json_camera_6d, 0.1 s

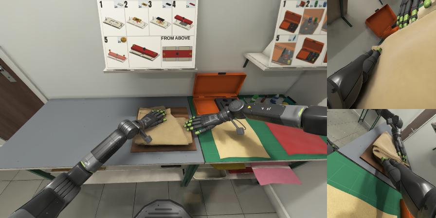R 223 129 672, -11 65 76, -99 -10 -6, 31, tips 55 104 74, 28 144 97, 5 155 99, -18 145 98, -40 123 85. L -45 108 725, 22 46 86, -58 77 -26, 29, tips 56 -104 74, 27 -143 97, 4 -153 102, -18 -145 98, -40 -123 85. Base. Head 0 41. Camera 582, 0 -71 -70
{"right": {"position": [0.223, 0.129, 0.672], "rotation": [-0.033, 0.757, -0.652, -0.993, -0.096, -0.062], "gripper": 0.031, "thumb": [0.055, 0.104, 0.074], "index": [0.028, 0.144, 0.097], "middle": [0.005, 0.155, 0.099], "ring": [-0.018, 0.145, 0.098], "little": [-0.040, 0.123, 0.085]}, "left": {"position": [-0.045, 0.108, 0.725], "rotation": [0.780, 0.445, -0.440, -0.584, 0.769, -0.258], "gripper": 0.029, "thumb": [0.056, -0.104, 0.074], "index": [0.027, -0.143, 0.097], "middle": [0.004, -0.153, 0.102], "ring": [-0.018, -0.145, 0.098], "little": [-0.040, -0.123, 0.085]}, "base": [0.000, 0.000, 0.000], "head": [-0.001, 0.721]}

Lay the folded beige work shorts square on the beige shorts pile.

{"right": {"position": [0.224, 0.131, 0.680], "rotation": [-0.034, 0.752, -0.658, -0.997, -0.069, -0.027], "gripper": 0.016, "thumb": [0.056, 0.104, 0.074], "index": [0.026, 0.141, 0.099], "middle": [0.006, 0.144, 0.111], "ring": [-0.018, 0.144, 0.098], "little": [-0.040, 0.123, 0.085]}, "left": {"position": [-0.047, 0.114, 0.728], "rotation": [0.779, 0.443, -0.444, -0.591, 0.755, -0.283], "gripper": 0.014, "thumb": [0.055, -0.104, 0.075], "index": [0.027, -0.141, 0.100], "middle": [0.005, -0.149, 0.107], "ring": [-0.018, -0.142, 0.101], "little": [-0.040, -0.123, 0.086]}, "base": [0.000, 0.000, 0.000], "head": [0.001, 0.721]}
